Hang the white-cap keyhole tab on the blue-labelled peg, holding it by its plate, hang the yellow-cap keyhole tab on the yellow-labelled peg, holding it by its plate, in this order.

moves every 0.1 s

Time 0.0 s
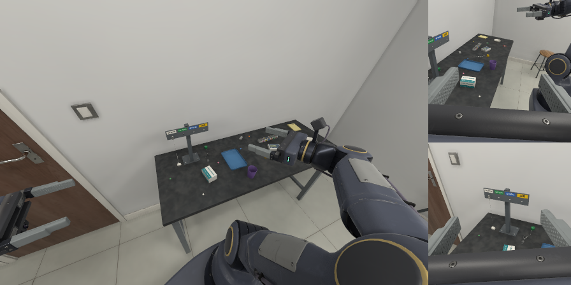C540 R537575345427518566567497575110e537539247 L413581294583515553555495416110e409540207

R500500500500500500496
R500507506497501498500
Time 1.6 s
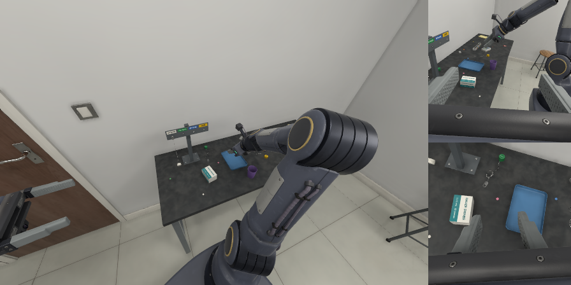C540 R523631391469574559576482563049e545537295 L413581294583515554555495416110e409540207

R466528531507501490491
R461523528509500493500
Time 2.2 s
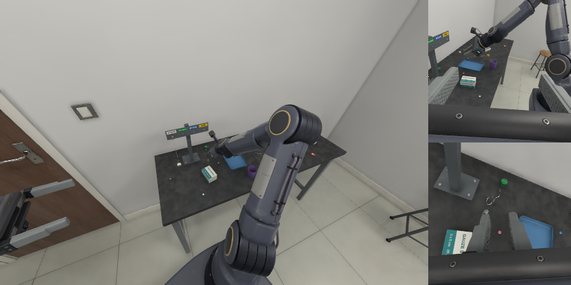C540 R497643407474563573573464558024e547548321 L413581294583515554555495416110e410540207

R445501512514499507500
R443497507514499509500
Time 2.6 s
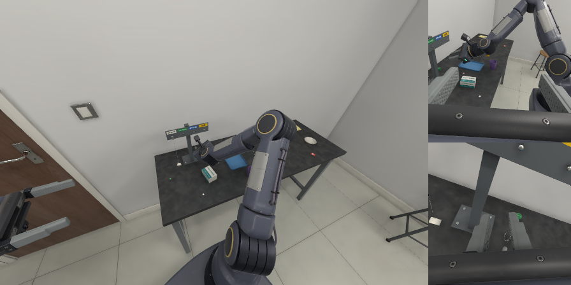C540 R474642410466544583577463551024e545560336 L413581294583515554555495416110e410540206

R446484495513501517500
R447480490512502520500
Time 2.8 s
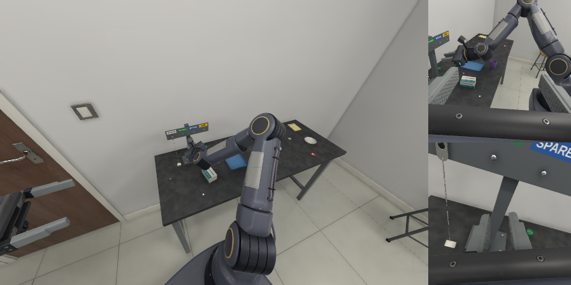C540 R462639409462532587582469548024e542566343 L413581293583515554555495416110e410540206

R452477487512503523500
R461476486510504523500
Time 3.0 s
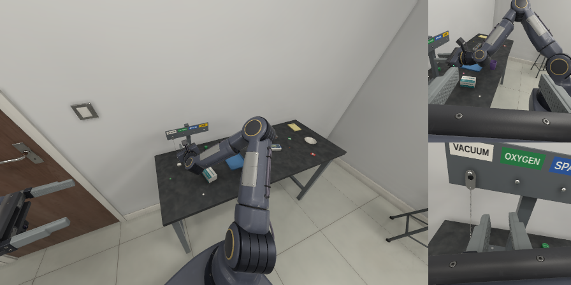C540 R453634407460518590588480543024e538572348 L413581293583515554555495416110e410540206

R471478486508504521500
R480481488506504518500
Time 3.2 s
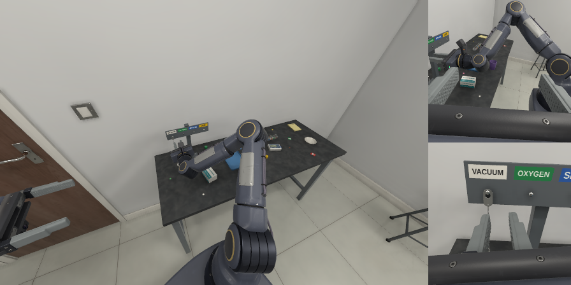C540 R447630404461508592591490540024e534578352 L413581293583515554555495416110e410540206

R487485490505504515500
R493489493503503510500
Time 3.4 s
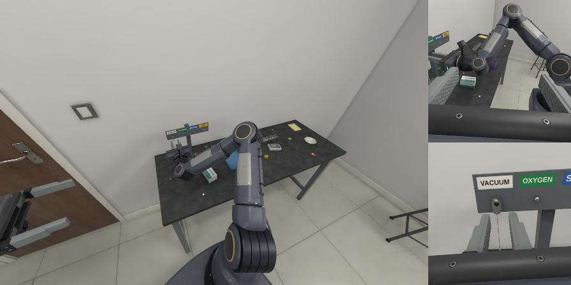C540 R445627402463501593593499537024e531581354 L413581293583515553555495416110e410540206

hold
hold
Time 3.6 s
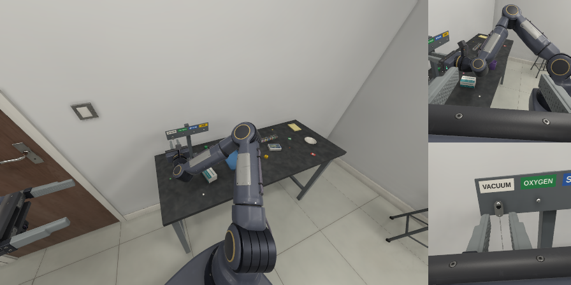C540 R444626402463500593593500537024e530582354 L413581293583515553555495416110e410540206

hold
hold
R500499499
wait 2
R501499500
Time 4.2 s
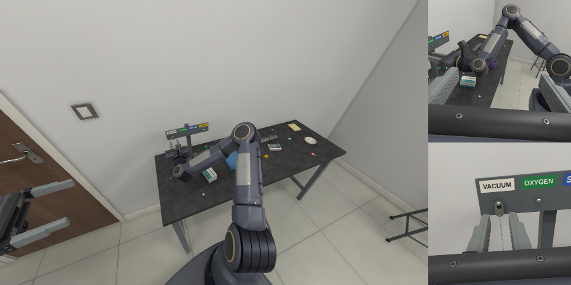C540 R444626402463500593593500537024e530582354 L413581293583515553555495416110e410540206

R498499505
R495499512
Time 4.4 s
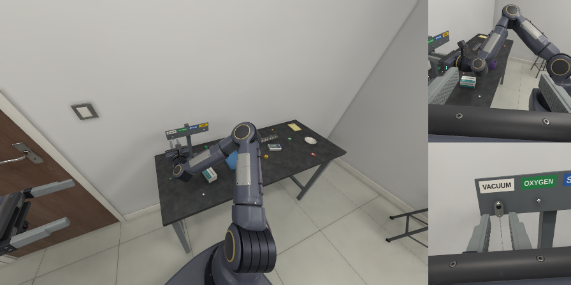C540 R444626403463500593593500537024e530582355 L413581293583515553555495416110e410540206

R494499514
R495499513
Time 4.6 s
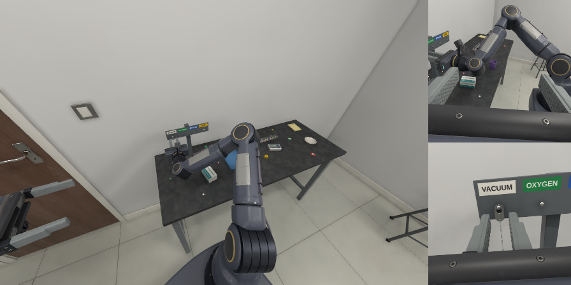C540 R443626406463500593593500537024e529583355 L413581293583515553555495416110e410540206

R496498510
R497499508
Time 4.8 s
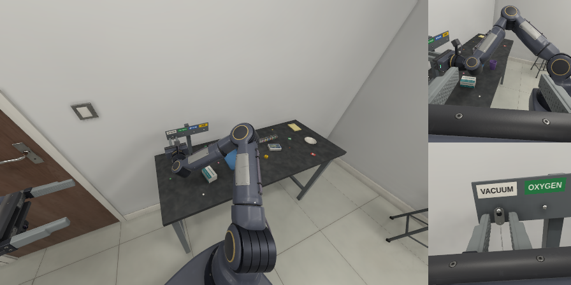C540 R442626408463500593593500537024e529583355 L413581293583515553555495416110e410540206

R499499504
hold
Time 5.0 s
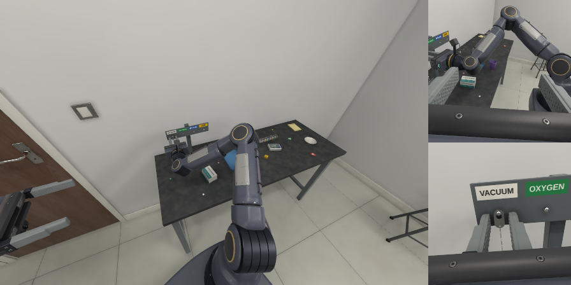C540 R441626410463500593593500537024e529584355 L413581293583515553555495416110e410540206

hold
R501499499500500501475
hold
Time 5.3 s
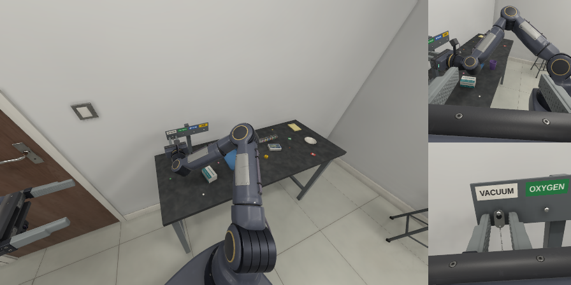C540 R441626410463500593593500537024e529584355 L413581293583515553555495416110e410540206

hold
R500499499
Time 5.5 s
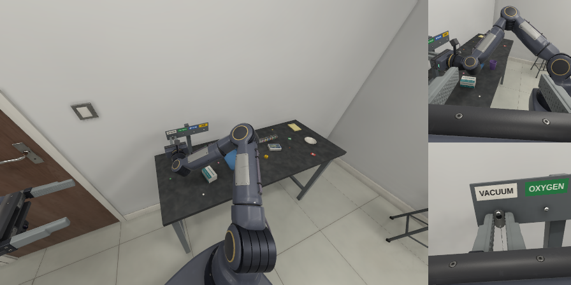C540 R441626410463500593593501537014e529584355 L413581293583515553555495416110e410540206

hold
hold
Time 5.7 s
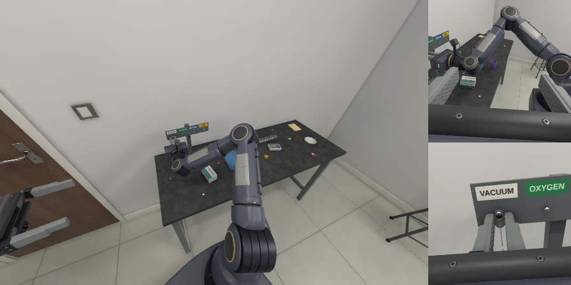C540 R441626410463500593593501537014e529584355 L413581293583515553555495416110e410540206

hold
hold
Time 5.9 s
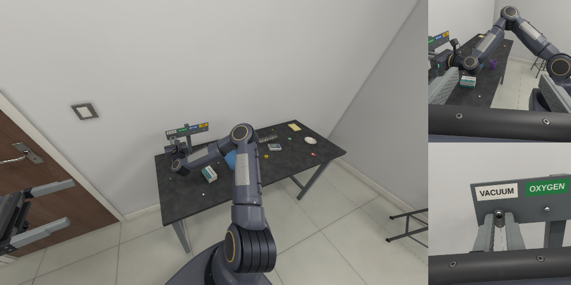C540 R441626410463500593593501537014e529584355 L413581293583515553555495416110e410540206

hold
hold
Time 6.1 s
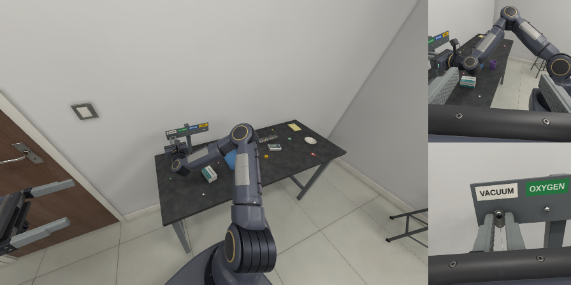C540 R441626410463500593593501537014e529584355 L413581293583515553555495416110e410540206

hold
hold
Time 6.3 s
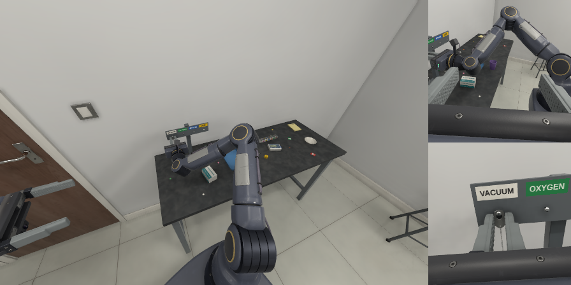C540 R441626410463500593593501537014e529584355 L413581293583515553555495416110e410540206

R501498499
R501496499
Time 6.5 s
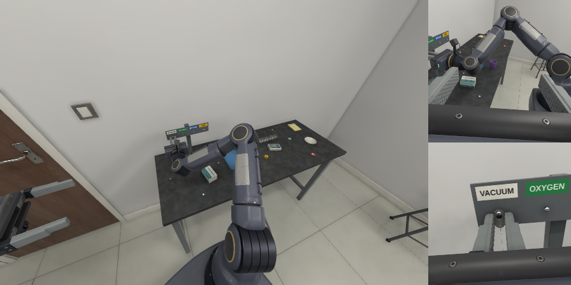C540 R441626410463500593593501537014e529584355 L413581293583515553555495416110e410540206

R501495499
R500496499
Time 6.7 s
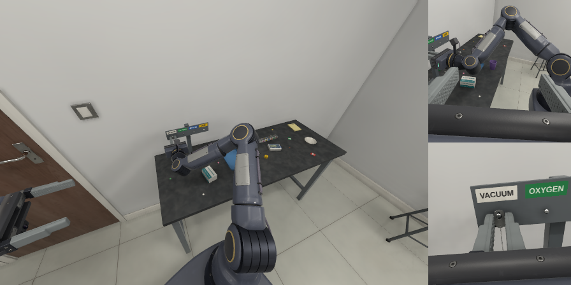C540 R441625410463500593593501537014e529583355 L413581293583515553555495416110e410540206

R500497499
hold
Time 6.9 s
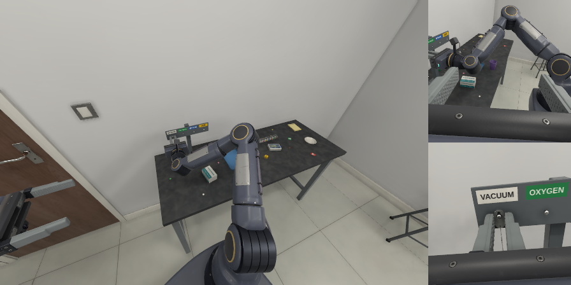C540 R441625410463500593593500537014e529583355 L413581293583515553555495416110e410540206

hold
hold
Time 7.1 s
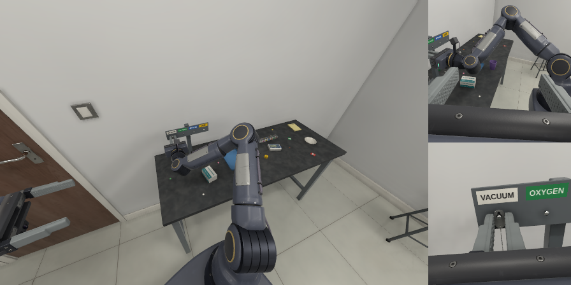C540 R441625410463500593593501537014e529583355 L413581293583515553555495416110e410540206

R501499499
R501499498
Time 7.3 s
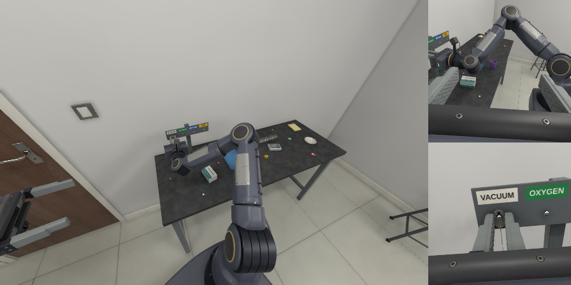C540 R441625410463500593593501537014e529583355 L413581293583515553555495416110e410540206

R502499497
R502499496
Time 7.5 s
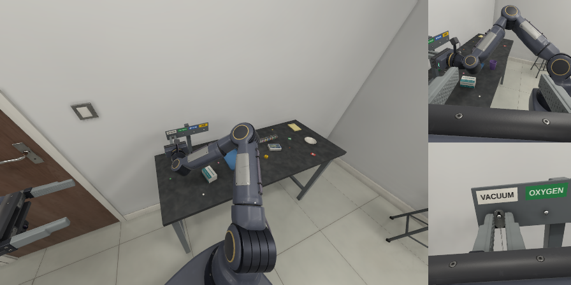C540 R441625409463500593593500537014e529583355 L413581293583515553555495416110e410540206

R502499495
R503499494
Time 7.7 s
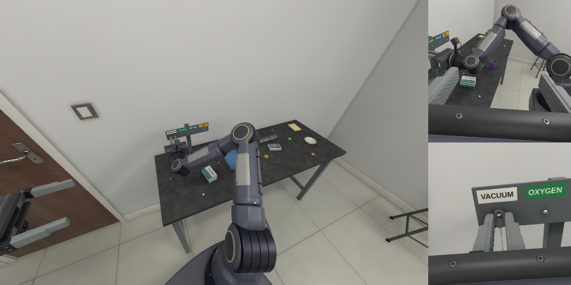C540 R442625408463500593593500537014e529583355 L413581293583515553555495416110e410540206

R506498493
R511498492
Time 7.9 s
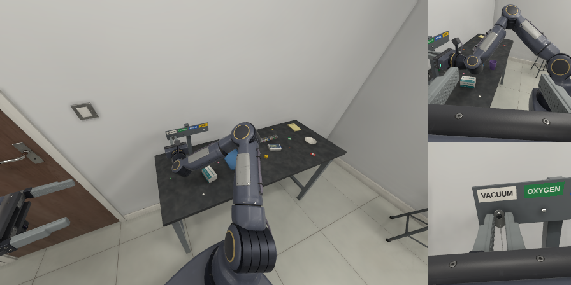C540 R442624407463500593593500537014e530582354 L413581293583515553555495416110e410540206

R519497493
R527495497
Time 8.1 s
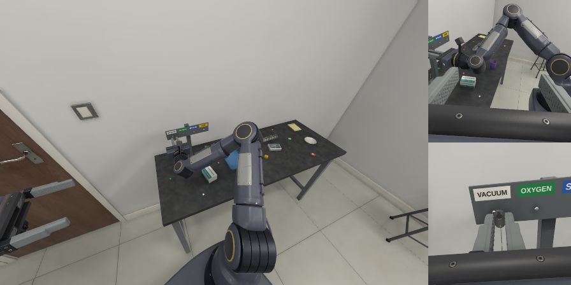C540 R446624406463500593593500537014e533581354 L413581293583515553555495416110e410540206

R535495504
R539497510
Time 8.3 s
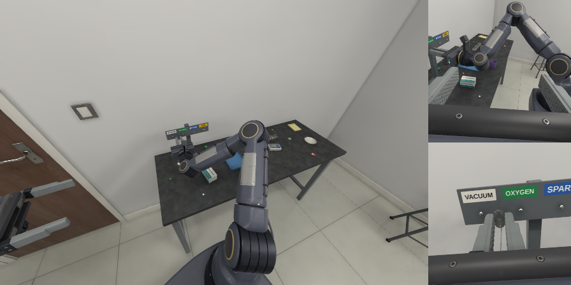C540 R452623406463500593593501537014e538578351 L413581293583515553555495416110e410540206

R541499515501500499500
R538501518
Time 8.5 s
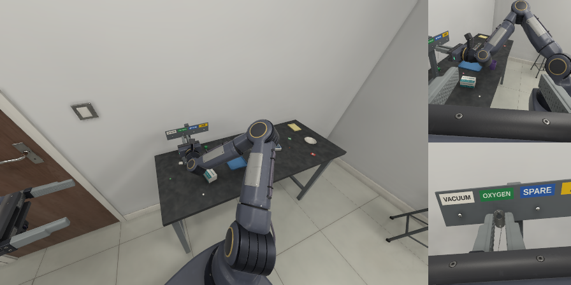C540 R461623409463500593593500537014e544576349 L413581293583515553555495416110e410540206

R532503520
R523502519
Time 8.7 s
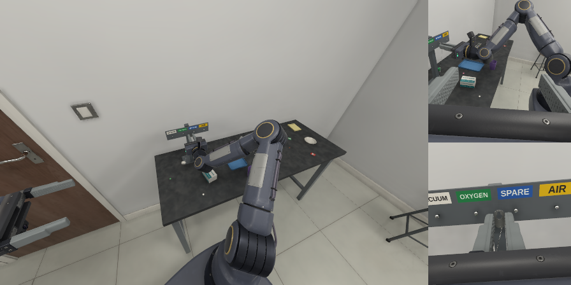C540 R468624413463500593593499537014e549575346 L413581293583515553555495416110e410540207

R512501515
R504501511
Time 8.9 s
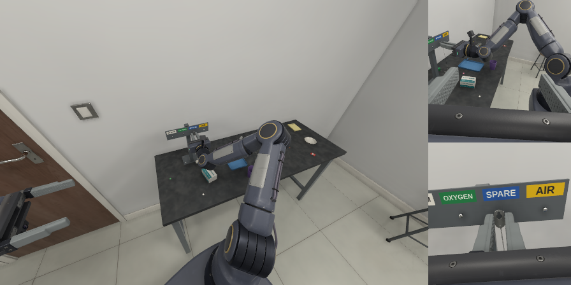C540 R470624417463500593593499537014e551575346 L413581293583515553555495416110e410540206

R501500506
hold
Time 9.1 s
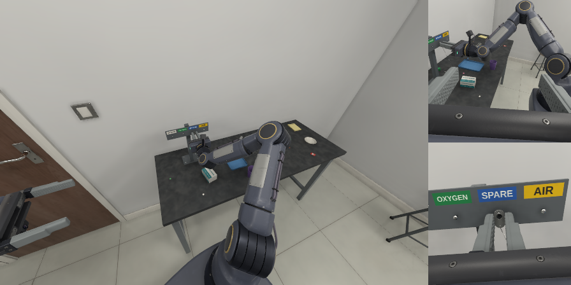C540 R471625419463500593593499537014e551576346 L413581294583515553555495416110e410540206

hold
hold
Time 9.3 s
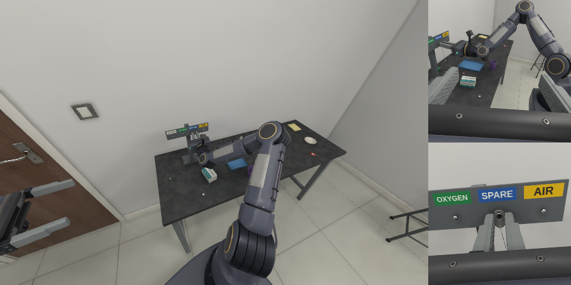C540 R471624419463500593593499537014e551576346 L413581293583515553555495416110e410540206

hold
hold
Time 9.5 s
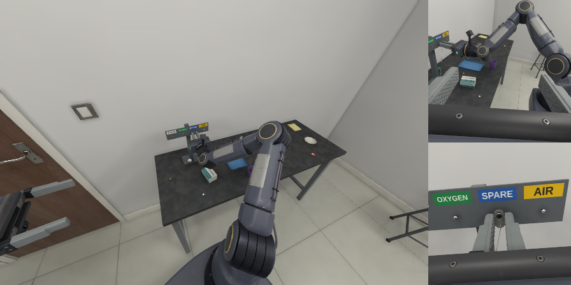C540 R471624419463500593593499537014e551576346 L413581293583515553555495416110e410540206

hold
hold
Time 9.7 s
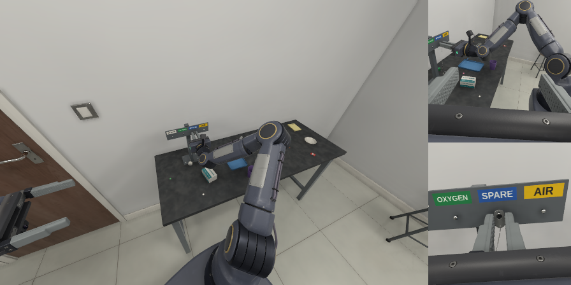C540 R471624419463500593593499537014e551576346 L413581293583515553555495416110e410540206

hold
hold
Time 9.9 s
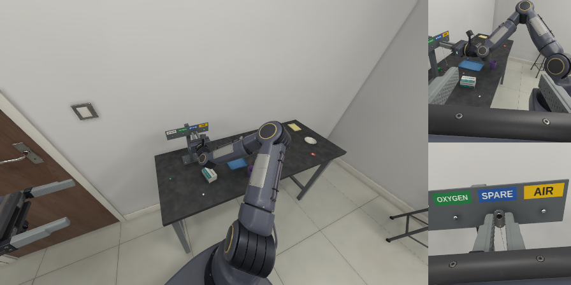C540 R471624419463500593593499537014e551576346 L413581293583515553555495416110e410540206

hold
hold
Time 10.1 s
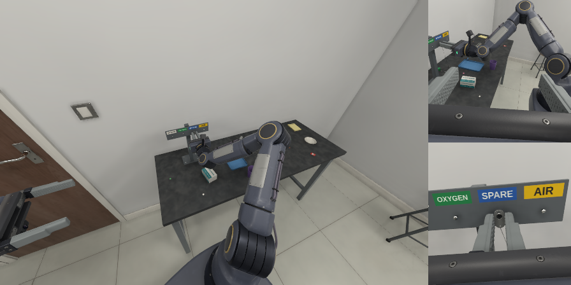C540 R471624419463500593593499537014e551576346 L413581293583515553555495416110e410540206

hold
hold
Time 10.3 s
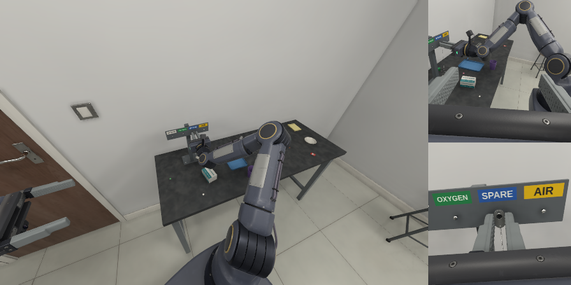C540 R471624419463500593593499537014e551576346 L413581293583515553555495416110e410540206

hold
hold
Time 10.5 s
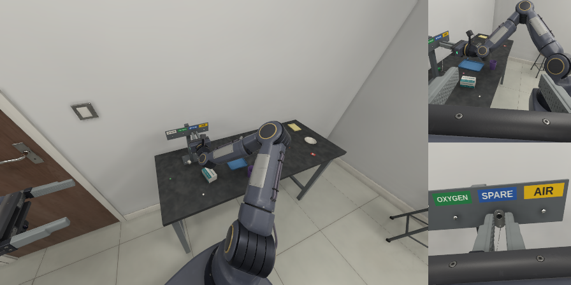C540 R471624419463500593593499537014e551576346 L413581293583515553555495416110e410540206

hold
hold
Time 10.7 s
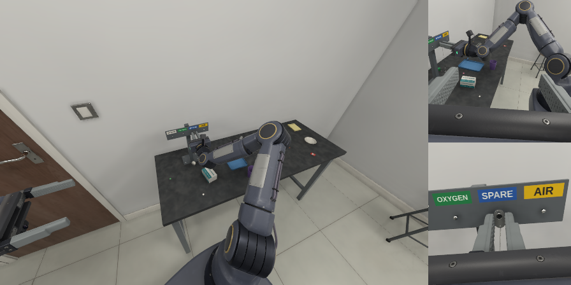C540 R471624419463500593593499537014e551576346 L413581293583515553555495416110e410540206

hold
hold
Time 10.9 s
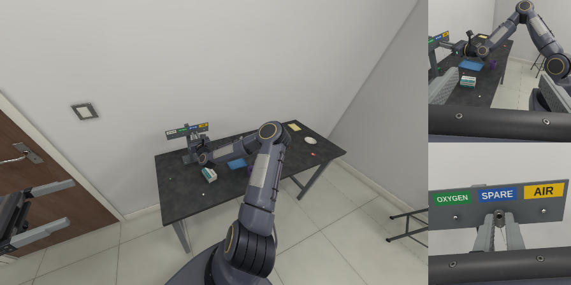C540 R471624419463500593593499537014e551576346 L413581293583515553555495416110e410540206

hold
hold
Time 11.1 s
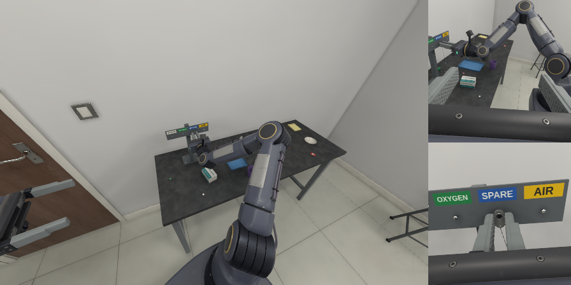C540 R471624419463500593593499537014e551576346 L413581293583515553555495416110e410540206

hold
hold
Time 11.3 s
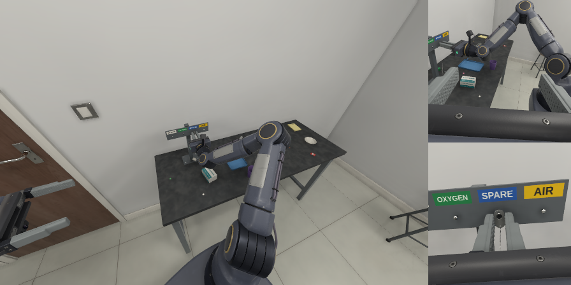C540 R471624419463500593593499537014e551576346 L413581293583515553555495416110e410540206

hold
hold
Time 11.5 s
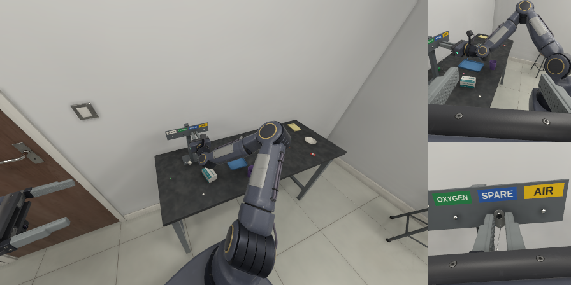C540 R471624419463500593593499537014e551576346 L413581293583515553555495416110e410540206

hold
hold
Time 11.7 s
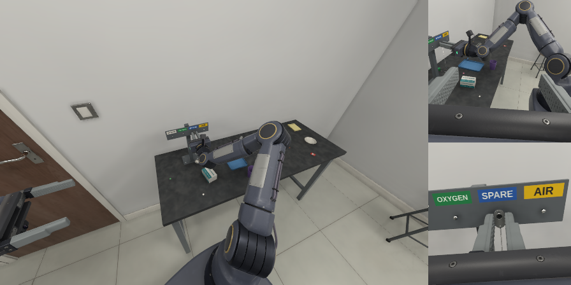C540 R471624419463500593593499537014e551576346 L413581293583515553555495416110e410540206

hold
hold
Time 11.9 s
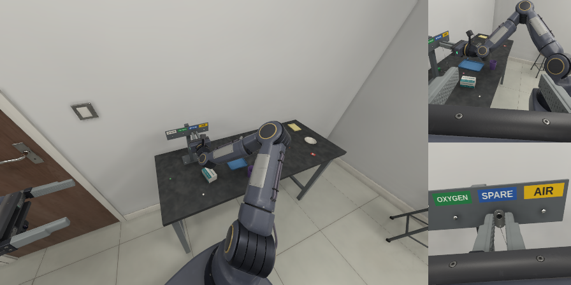C540 R471624419463500593593499537014e551576346 L413581293583515553555495416110e410540206

hold
hold
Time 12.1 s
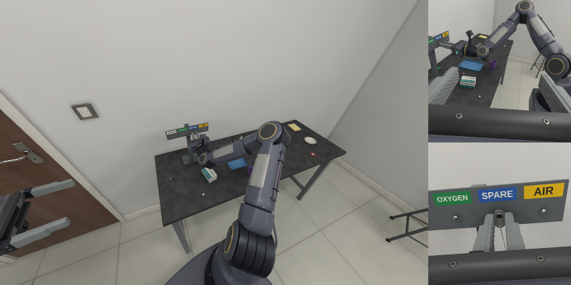C540 R471624419463500593593499537014e551576346 L413581293583515553555495416110e410540206

hold
hold
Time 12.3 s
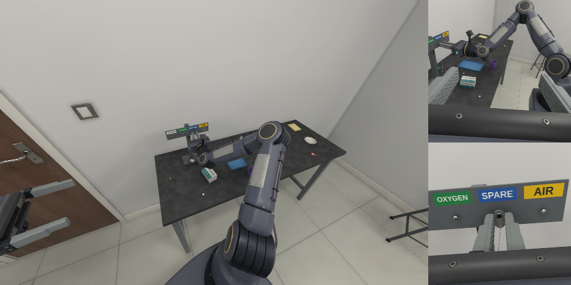C540 R471624419463500593593499537014e551576346 L413581293583515553555495416110e410540206

hold
R500499499499500500500
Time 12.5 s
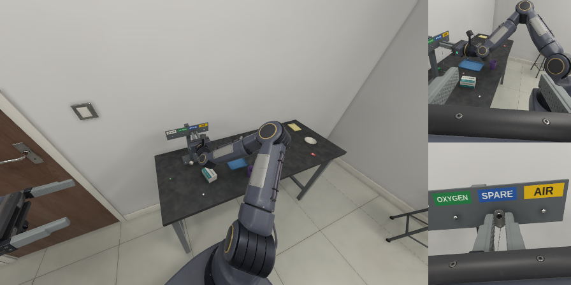C540 R471624419463500593593499537014e551576346 L413581293583515553555495416110e410540206

R500499500499500501500
R499499501
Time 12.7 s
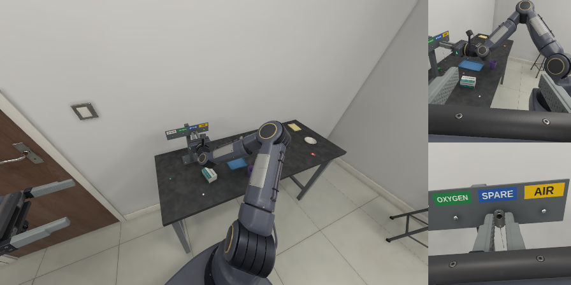C540 R471624419463500593593500537014e551576346 L413581293583515553555495416110e410540206

R499500502
R499499502
